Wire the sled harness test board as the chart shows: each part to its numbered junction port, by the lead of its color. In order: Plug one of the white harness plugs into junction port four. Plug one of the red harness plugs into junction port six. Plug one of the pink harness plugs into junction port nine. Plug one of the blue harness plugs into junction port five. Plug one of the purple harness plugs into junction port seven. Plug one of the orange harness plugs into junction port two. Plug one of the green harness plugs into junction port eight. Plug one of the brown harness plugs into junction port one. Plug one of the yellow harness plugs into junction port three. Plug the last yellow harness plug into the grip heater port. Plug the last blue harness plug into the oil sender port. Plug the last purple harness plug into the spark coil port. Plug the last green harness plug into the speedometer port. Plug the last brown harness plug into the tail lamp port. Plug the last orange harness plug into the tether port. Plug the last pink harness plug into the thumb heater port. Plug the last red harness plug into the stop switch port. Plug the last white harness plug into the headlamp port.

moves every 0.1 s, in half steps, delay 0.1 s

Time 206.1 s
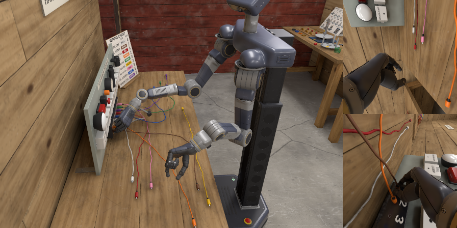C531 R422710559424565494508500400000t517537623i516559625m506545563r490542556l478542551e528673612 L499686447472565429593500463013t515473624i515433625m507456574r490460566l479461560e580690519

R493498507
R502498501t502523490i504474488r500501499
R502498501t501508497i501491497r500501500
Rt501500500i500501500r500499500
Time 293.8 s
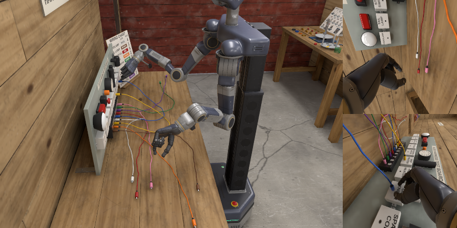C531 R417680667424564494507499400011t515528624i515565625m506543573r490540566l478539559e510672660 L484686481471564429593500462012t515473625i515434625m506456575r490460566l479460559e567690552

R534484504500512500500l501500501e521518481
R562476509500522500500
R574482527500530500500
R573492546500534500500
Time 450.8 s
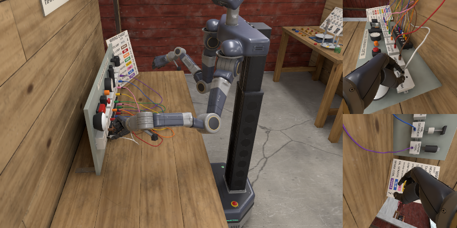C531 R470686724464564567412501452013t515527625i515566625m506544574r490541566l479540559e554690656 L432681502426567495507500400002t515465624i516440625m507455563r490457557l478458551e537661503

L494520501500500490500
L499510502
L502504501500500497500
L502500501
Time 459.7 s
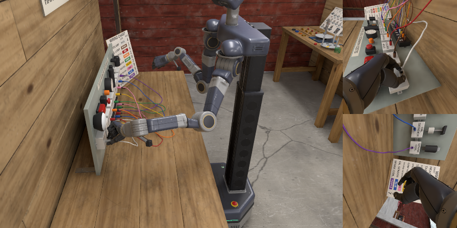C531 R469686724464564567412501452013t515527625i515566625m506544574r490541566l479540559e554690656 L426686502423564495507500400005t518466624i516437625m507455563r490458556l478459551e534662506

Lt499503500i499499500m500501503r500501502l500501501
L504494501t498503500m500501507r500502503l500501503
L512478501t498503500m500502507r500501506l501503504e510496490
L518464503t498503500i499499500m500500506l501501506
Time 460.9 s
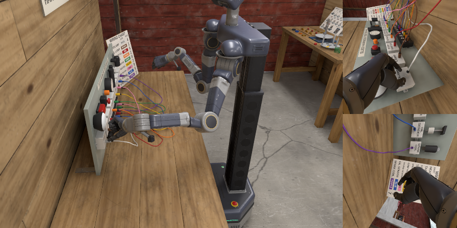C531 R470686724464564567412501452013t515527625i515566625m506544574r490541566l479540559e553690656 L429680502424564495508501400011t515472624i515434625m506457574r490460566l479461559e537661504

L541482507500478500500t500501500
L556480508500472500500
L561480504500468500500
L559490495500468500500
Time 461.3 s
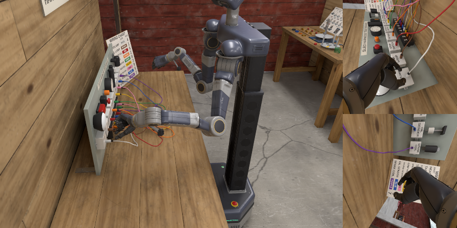C531 R470686724464564567412501452013t515527625i515566625m506544574r490541566l479540559e553690656 L440676502426564479528500404012t515473624i515434625m506457574r490460566l479461560e549670507

L559500485500466500500
L558508480500466500500
L559512475500466500500e547532541
L557516474500466500500
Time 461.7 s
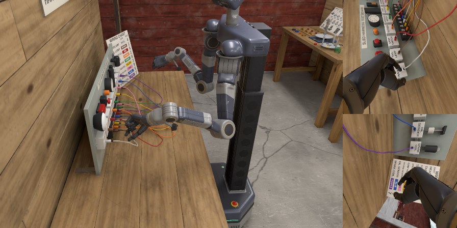C531 R470686724464564567412501452013t515527625i515566625m506544574r490541566l479540559e553690656 L453677497434564461552501414012t515473624i515434625m506457574r490460566l479461560e560679516

L557516474500466500500
L558514473498466499500
L558514473500466497500
L557516474501466498500
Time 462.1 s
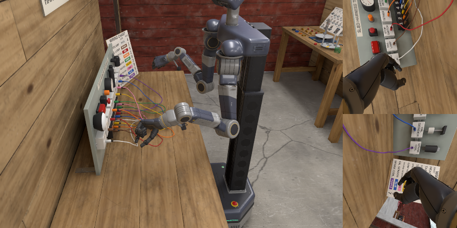C531 R470686724464564567412501452013t515527625i515566625m506544574r490541566l479540559e553690656 L466681490447564445572500431012t515473624i515434625m506457574r490460566l479461560e567685529

L558516473500466500500
L557516472500466500500
L556516473500468500500
L551514477498470499500
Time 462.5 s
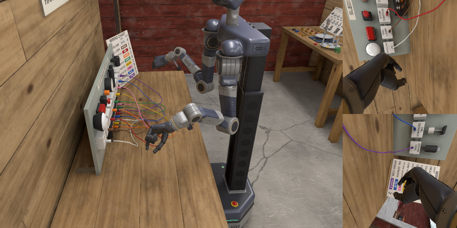C531 R470686724464564567412501452013t515527625i515566625m506544574r490541566l479540559e553690656 L479685483462564434587501451012t515473624i515434625m506457574r490460566l479461560e569689544

L541510480498474499500
L525506488500484500500
hold
hold
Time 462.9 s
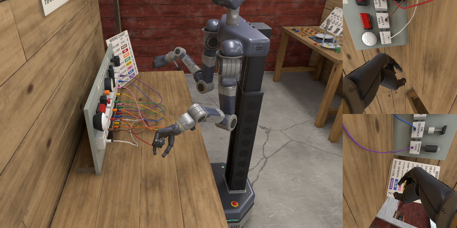C531 R470686724464564567412501452013t515527625i515566625m506544574r490541566l479540559e553690656 L485686480471564429593501463012t515473624i515434625m506457574r490460566l479461560e569690551

hold
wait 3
L500500500
hold
hold
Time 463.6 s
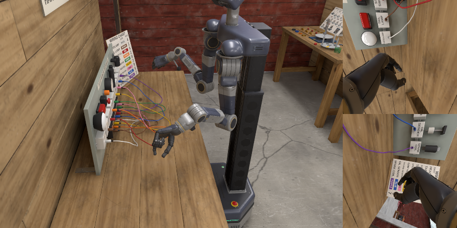C531 R470686724464564567412501452013t515527625i515566625m506544574r490541566l479540559e553690656 L484686480471564429593501463012t515473624i515434625m506457574r490460566l479461560e569690551

hold
hold
hold
hold
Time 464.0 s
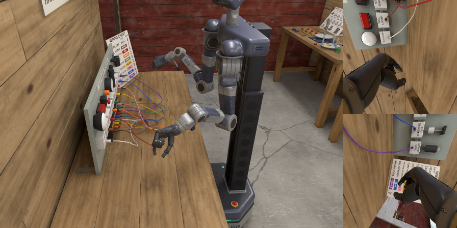C531 R470686724464564567412501452013t515527625i515566625m506544574r490541566l479540559e553690656 L484686480471564429593501463012t515473624i515434625m506457574r490460566l479461560e569690551

hold
hold
hold
hold
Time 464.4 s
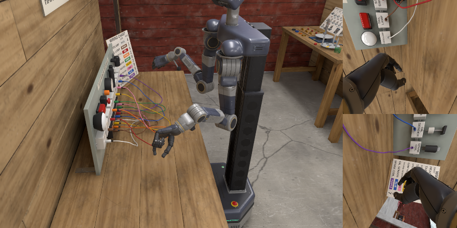C531 R470686724464564567412501452013t515527625i515566625m506544574r490541566l479540559e553690656 L484686480471564429593501463012t515473624i515434625m506457574r490460566l479461560e569690551

done
